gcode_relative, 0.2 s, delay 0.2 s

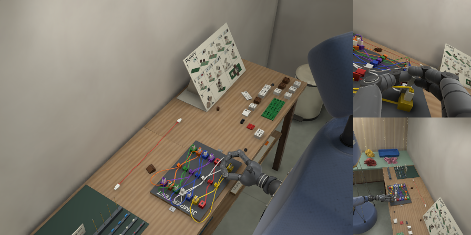R 565 -335 69, 100 4 -4, 5 -93 37, 0, tips 0 -12 160, 15 0 155, -15 16 163. Base. Camera -80 654 1445, 49 -52 -69, -73 -68 -1

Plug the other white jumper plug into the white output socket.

G91 G1 X1.1 Y0.6 Z-3.9 A0.3 B-0.5 C2.5 S0.0
